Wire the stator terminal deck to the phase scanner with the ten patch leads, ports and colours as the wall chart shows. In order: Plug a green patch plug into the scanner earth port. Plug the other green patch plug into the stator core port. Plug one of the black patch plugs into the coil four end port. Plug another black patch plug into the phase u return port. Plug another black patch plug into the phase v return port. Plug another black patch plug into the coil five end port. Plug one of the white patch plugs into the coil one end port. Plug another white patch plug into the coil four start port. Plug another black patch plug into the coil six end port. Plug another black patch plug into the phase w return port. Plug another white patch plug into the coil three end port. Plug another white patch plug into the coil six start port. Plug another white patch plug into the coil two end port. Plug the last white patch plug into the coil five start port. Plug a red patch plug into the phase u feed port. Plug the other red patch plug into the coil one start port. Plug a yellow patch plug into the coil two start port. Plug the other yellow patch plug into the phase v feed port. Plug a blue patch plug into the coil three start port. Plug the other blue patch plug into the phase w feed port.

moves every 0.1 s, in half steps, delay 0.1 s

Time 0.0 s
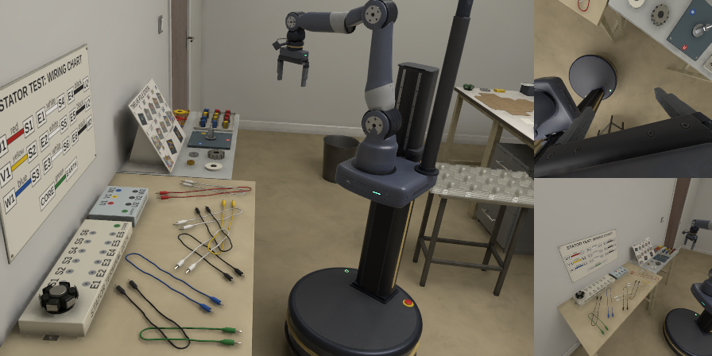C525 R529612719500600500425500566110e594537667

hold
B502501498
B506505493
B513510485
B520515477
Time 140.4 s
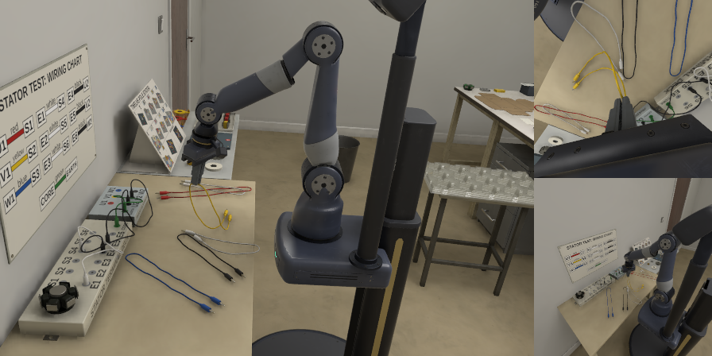C525 R456652561484598509448499415001e534546555

R479510618502530498500
R477530612502532500500
R475546606504532500500
R473562598504532500500
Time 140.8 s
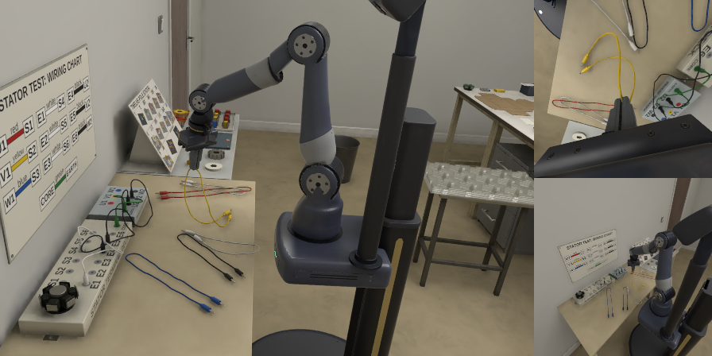C525 R451652586487598512430499429001e525548560

R467574584502530502500
R459588556502526502500
R454598527504524502500
R452598497504516502500
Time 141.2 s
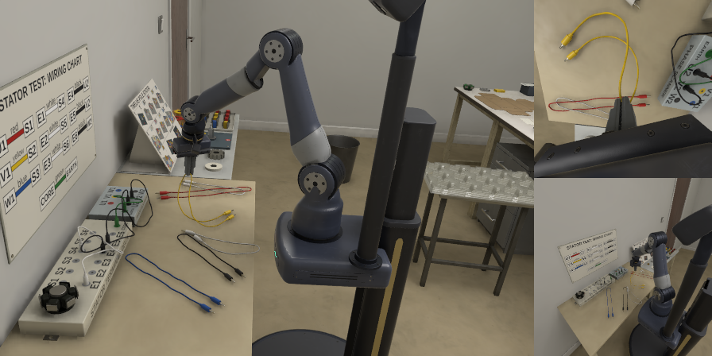C525 R443669606490598516414500449001e508556571

R452594477502510502500
R462584472
R474566476
R484548484
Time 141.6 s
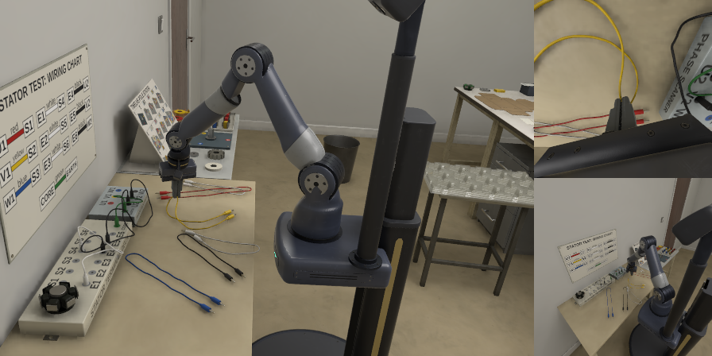C525 R434687604491598518410500456001e491567574

R492532490500500500525
R498514494
hold
hold
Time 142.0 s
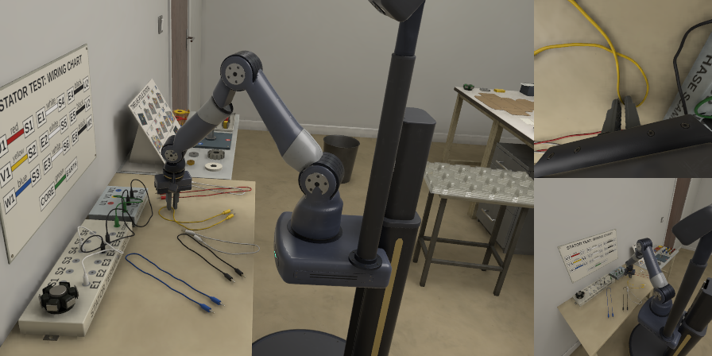C525 R431696601491598518410500457009e485572574

hold
hold
hold
R502490500
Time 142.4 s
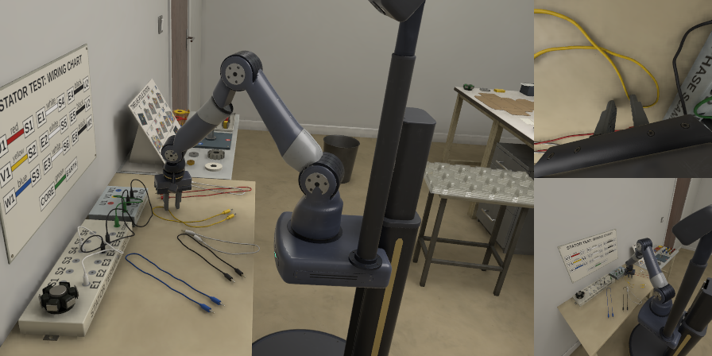C525 R431696600491598518410500457026e485572574

R502478500
R502462500
R502452500
R500466500
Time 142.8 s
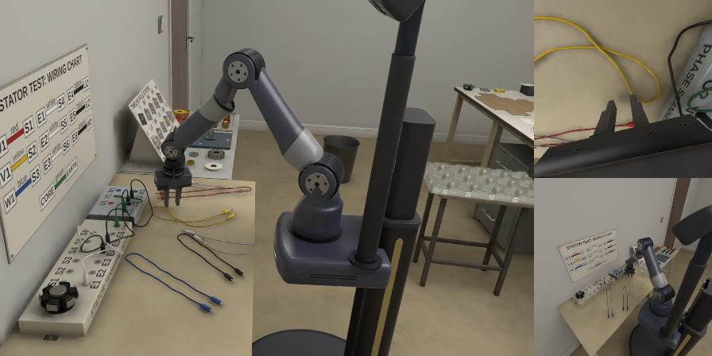C525 R431692600491598519410500457026e488569573

hold
hold
hold
hold
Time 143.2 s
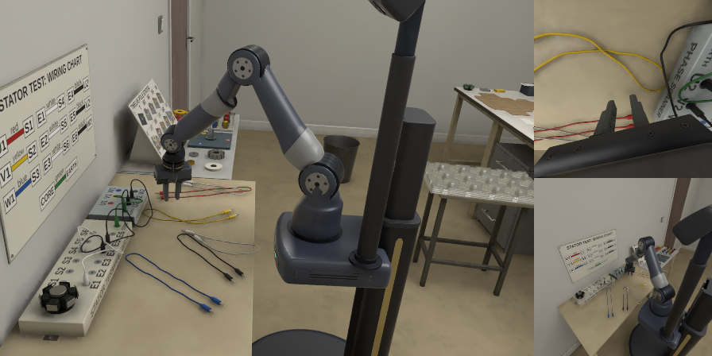C525 R431688600491598518410500457026e490567572

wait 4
R510494486500502500500
R518490470498508500500
R527484452492522500500
R535482438488538498500
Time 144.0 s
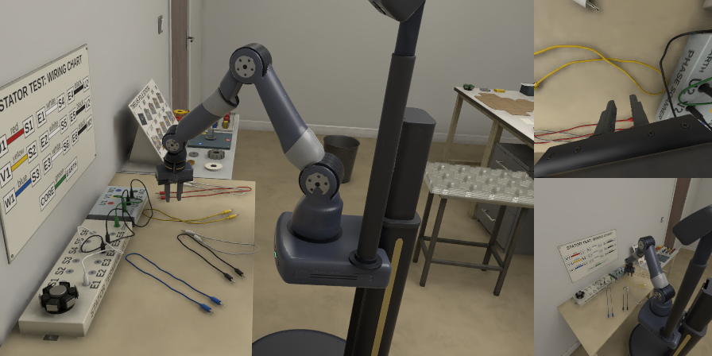C525 R433686596492598517408500461026e491566571

R537482436484552496500
R537486438480562494500
R535488442480568490500
R533488444484570488500
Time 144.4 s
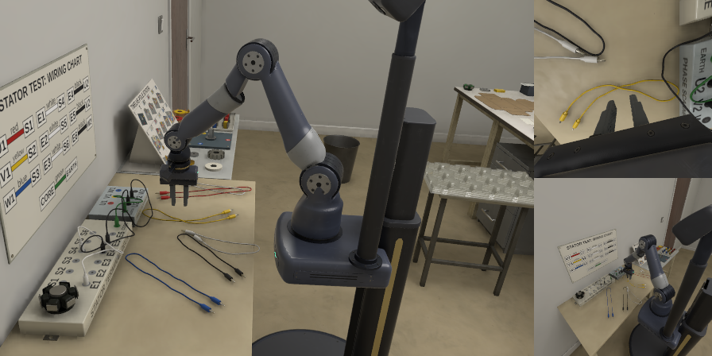C525 R441683582501600506400501502026e496561566

R531490446486568484500
R533490446486568482500
R533490446488568480500
R533490444490568478500
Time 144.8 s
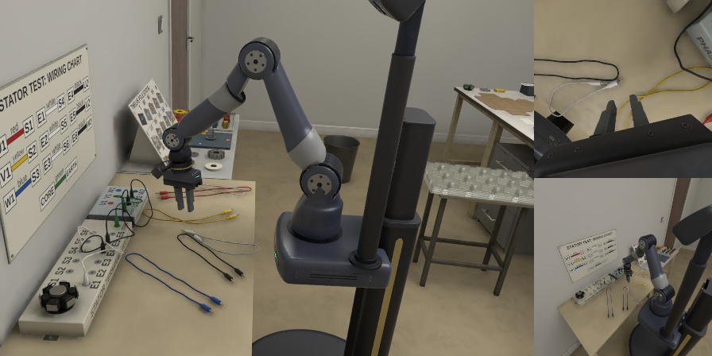C525 R448681570513599492416515552026e497560564

R531492444494566476500
R531492446496566474500
R533492446496566472500
R535494446498564470500
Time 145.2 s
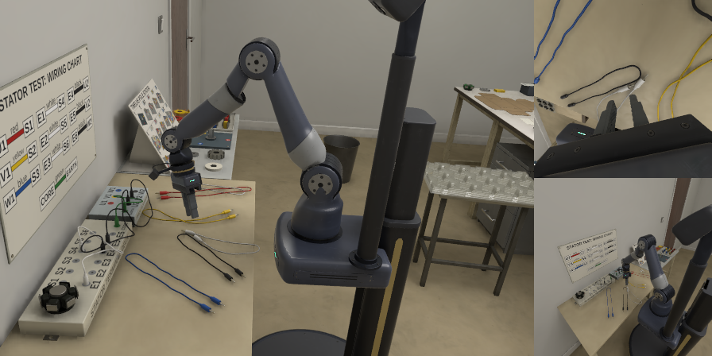C525 R455679558524595479456530585026e497560562

R533496444500562466500
R531496444502562464500
R531498448504560462500
R533500448504558460500
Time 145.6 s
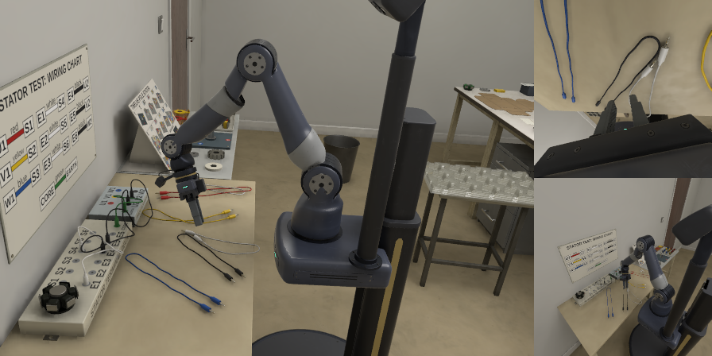C525 R462678545534588466508533594026e495561560

R533504446506558458500
R533506444508556458500
R535512440510552458500
R535518440510546460500
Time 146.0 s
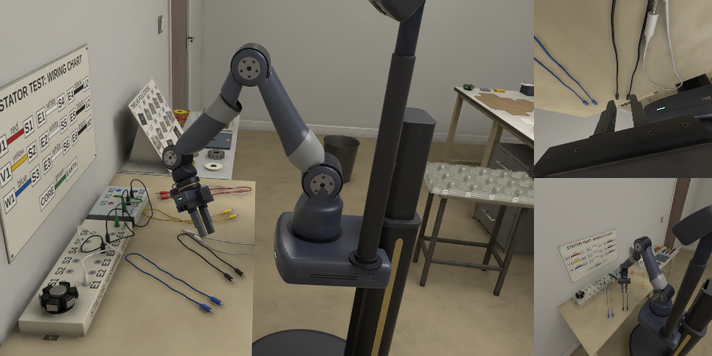C525 R468679535543579455551520584026e491564558

R531522446506532470500
R524522458504518482500
R518518472502508492500
R512512482
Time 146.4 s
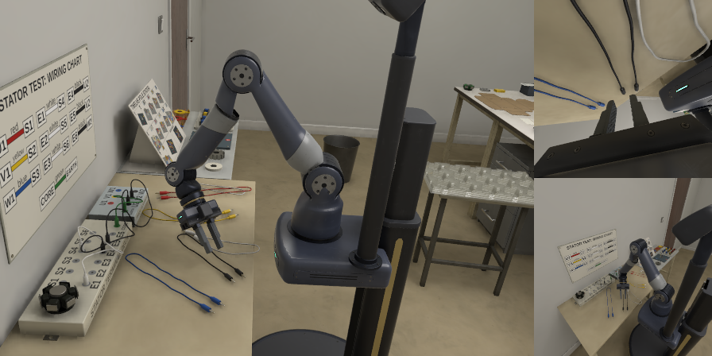C525 R475684522548571448573500568026e486567554

R506506490
R502502498
hold
R502500502
hold
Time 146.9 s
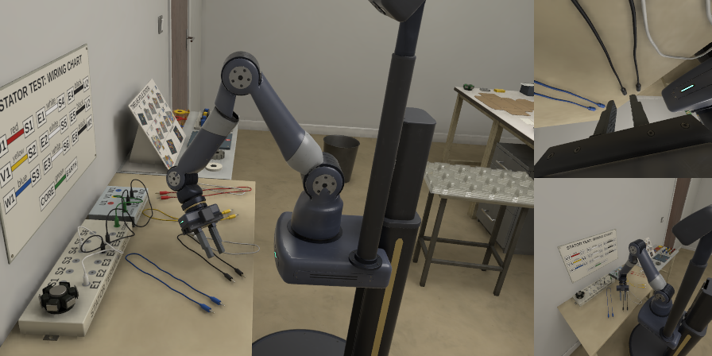C525 R476686520548571448573500568026e485568552

hold
R508504494
R518510484
R526518474500502500500
R530524468
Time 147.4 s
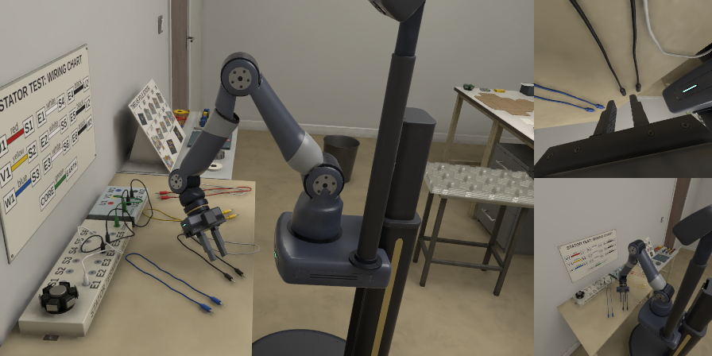C525 R479688518548571448574500568026e485569551

R532530470
R528532474
R518528482
R508522492
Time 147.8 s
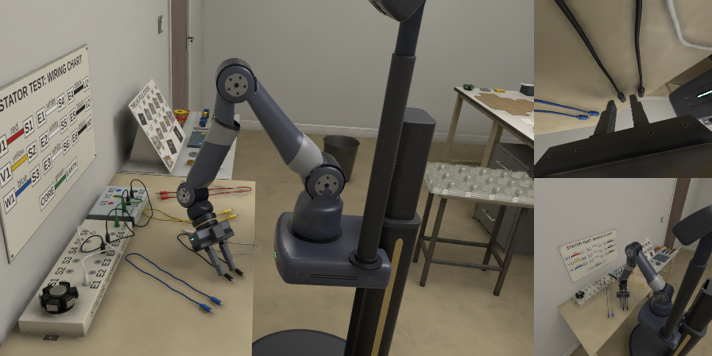C525 R484694512548571448574500567026e482572546

R504512500
hold
R502504502500500500474
hold
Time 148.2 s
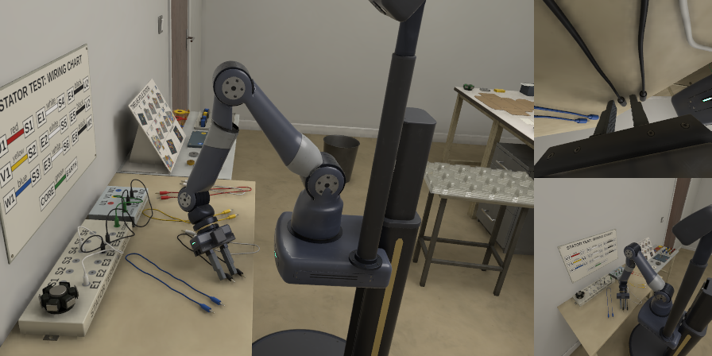C525 R485696511547571447574500567026e480573545

hold
hold
hold
hold
hold
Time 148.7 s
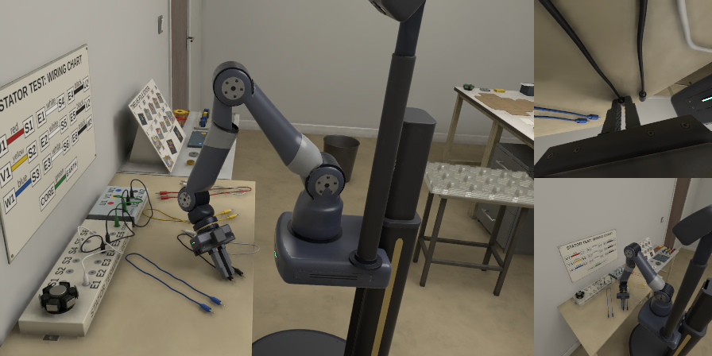C525 R485696511548570447574500567009e480574546

hold
R496490500
R490474502502500502500
R478454508502500512500
R462442514506496524500
R446438519520488534500
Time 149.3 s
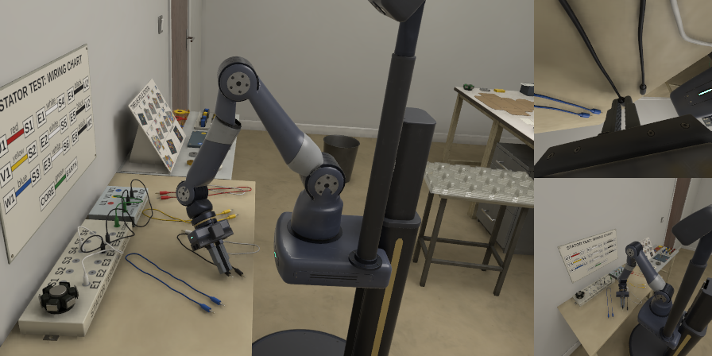C525 R482691512545573448574502567009e485569546

R434444525534480540500
R430450529544478544500
R426456529548480545500
R418458531547482549500
